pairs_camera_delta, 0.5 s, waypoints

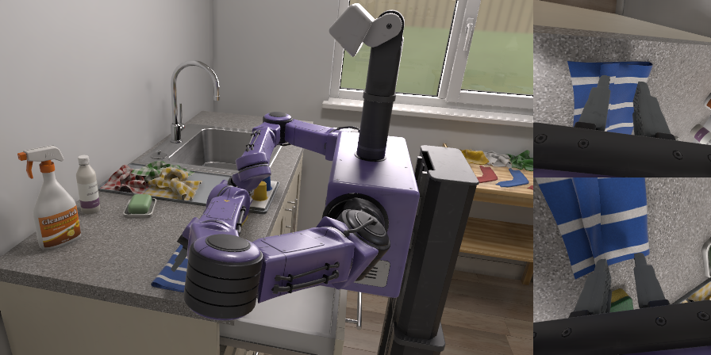R -141 127 1151, -52 73 45, -82 -57 -4, 30. L -186 208 966, -52 73 45, -82 -57 -4, 30. Base. Camera 1555, 4 -91 -41

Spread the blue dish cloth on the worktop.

R: position x=-10 y=-29 z=-11 rotation rx=-3.3 ry=+4.9 rz=-11.3 | L: position x=-10 y=-29 z=-10 rotation rx=-2.5 ry=+4.9 rz=-11.1
